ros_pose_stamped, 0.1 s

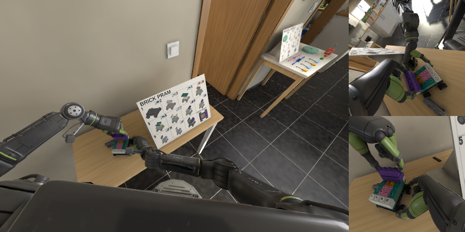R 315 281 791, -9 72 -68, 99 12 0, 53, tips 16 2 125, 16 95 125, 6 44 66, -10 42 59, -22 41 53. L 341 329 876, 8 1 -100, -10 100 0, 38, tips 15 -11 124, 15 -83 125, 7 -45 63, -10 -43 56, -22 -42 51. Base. Camera 94 11 1424, 59 6 -81, 11 -99 0
right_pose: {position: {x: 0.3148, y: 0.2814, z: 0.7913}, orientation: {x: -0.609, y: -0.686, z: -0.263, w: 0.299}}
right_gripper: {position: 0.0526}
right_thumb: {thumb_x: 0.0164, thumb_y: 0.0017, thumb_z: 0.1245}
right_index: {index_x: 0.0158, index_y: 0.0947, index_z: 0.1253}
right_middle: {middle_x: 0.0064, middle_y: 0.0440, middle_z: 0.0659}
right_ring: {ring_x: -0.0101, ring_y: 0.0415, ring_z: 0.0591}
right_little: {little_x: -0.0218, little_y: 0.0405, little_z: 0.0534}
left_pose: {position: {x: 0.3406, y: 0.3290, z: 0.8764}, orientation: {x: -0.049, y: 0.998, z: 0.003, w: 0.042}}
left_gripper: {position: 0.0378}
left_thumb: {thumb_x: 0.0155, thumb_y: -0.0111, thumb_z: 0.1242}
left_index: {index_x: 0.0149, index_y: -0.0832, index_z: 0.1250}
left_middle: {middle_x: 0.0066, middle_y: -0.0447, middle_z: 0.0630}
left_ring: {ring_x: -0.0100, ring_y: -0.0431, ring_z: 0.0560}
left_little: {little_x: -0.0222, little_y: -0.0419, little_z: 0.0512}
base: {forward: 0.0000, left: 0.0000, turn_left: 0.000}

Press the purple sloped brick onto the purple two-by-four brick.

right_pose: {position: {x: 0.3148, y: 0.2802, z: 0.7875}, orientation: {x: -0.610, y: -0.687, z: -0.260, w: 0.297}}
right_gripper: {position: 0.0373}
right_thumb: {thumb_x: 0.0126, thumb_y: 0.0099, thumb_z: 0.1249}
right_index: {index_x: 0.0151, index_y: 0.0846, index_z: 0.1263}
right_middle: {middle_x: 0.0064, middle_y: 0.0440, middle_z: 0.0669}
right_ring: {ring_x: -0.0101, ring_y: 0.0415, ring_z: 0.0590}
right_little: {little_x: -0.0216, little_y: 0.0405, little_z: 0.0532}
left_pose: {position: {x: 0.3405, y: 0.3289, z: 0.8781}, orientation: {x: -0.048, y: 0.998, z: 0.003, w: 0.043}}
left_gripper: {position: 0.0223}
left_thumb: {thumb_x: 0.0161, thumb_y: -0.0447, thumb_z: 0.1174}
left_index: {index_x: 0.0181, index_y: -0.0511, index_z: 0.1185}
left_middle: {middle_x: 0.0066, middle_y: -0.0442, middle_z: 0.0630}
left_ring: {ring_x: -0.0103, ring_y: -0.0424, ring_z: 0.0562}
left_little: {little_x: -0.0219, little_y: -0.0418, little_z: 0.0514}
base: {forward: 0.0000, left: 0.0001, turn_left: 0.000}
